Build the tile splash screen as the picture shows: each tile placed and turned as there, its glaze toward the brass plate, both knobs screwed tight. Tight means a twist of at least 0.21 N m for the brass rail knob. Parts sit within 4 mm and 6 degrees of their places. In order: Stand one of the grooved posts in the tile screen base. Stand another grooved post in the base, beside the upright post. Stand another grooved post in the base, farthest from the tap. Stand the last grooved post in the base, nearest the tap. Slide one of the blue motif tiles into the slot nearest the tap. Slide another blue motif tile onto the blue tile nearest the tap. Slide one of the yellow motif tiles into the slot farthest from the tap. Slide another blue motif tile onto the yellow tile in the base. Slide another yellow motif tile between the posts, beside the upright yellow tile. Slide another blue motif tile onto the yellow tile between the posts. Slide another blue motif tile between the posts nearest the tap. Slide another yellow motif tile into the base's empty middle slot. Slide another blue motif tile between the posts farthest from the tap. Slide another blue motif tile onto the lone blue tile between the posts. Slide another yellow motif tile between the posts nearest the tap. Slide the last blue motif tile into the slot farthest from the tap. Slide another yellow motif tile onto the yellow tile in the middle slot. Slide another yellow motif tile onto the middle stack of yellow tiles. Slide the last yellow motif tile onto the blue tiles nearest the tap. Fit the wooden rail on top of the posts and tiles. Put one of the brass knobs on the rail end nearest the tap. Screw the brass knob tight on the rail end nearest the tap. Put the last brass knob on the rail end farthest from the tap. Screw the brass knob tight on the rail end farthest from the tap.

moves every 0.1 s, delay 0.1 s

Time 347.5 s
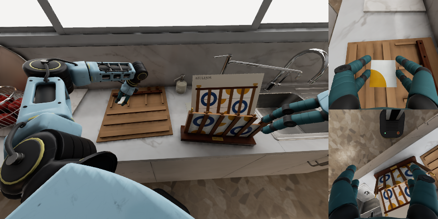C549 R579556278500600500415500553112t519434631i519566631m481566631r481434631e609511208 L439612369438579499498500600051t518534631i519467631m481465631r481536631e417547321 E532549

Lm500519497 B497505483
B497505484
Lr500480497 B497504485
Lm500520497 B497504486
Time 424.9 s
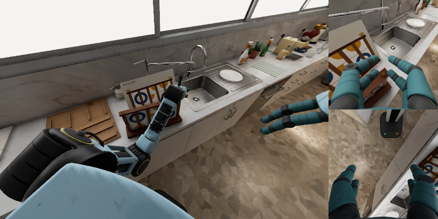C549 R579557278500600500415500553112t519434631i519566631m481566631r481434631e609511208 L527607380525556579595502469019t518518631i519483631m481482631r481517631e474615284 E532549

hold
L495499489500501500500
L491499480500502500500
L490499474500503499500
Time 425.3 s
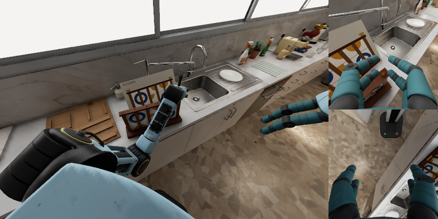C549 R579557278500600500415500553112t519434631i519566631m481566631r481434631e609511208 L527607379526556579595502468019t518518631i519483631m481482631r481517631e473615283 E532549

L490499475
L493500483
hold
hold
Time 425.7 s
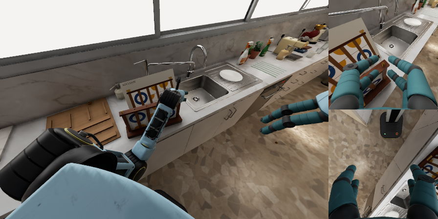C549 R579557278500600500415500553112t519434631i519566631m481566631r481434631e609511208 L524606372528555578594501466019t518518631i519483631m481482631r481517631e470618278 E532549

L499500499
hold
hold
hold
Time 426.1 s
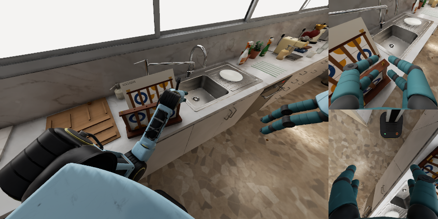C549 R579557278500600500415500553112t519434631i519566631m481566631r481434631e609511208 L524607372528556578594501466019t518518631i519483631m481482631r481517631e470618277 E532549

hold
hold
hold
hold
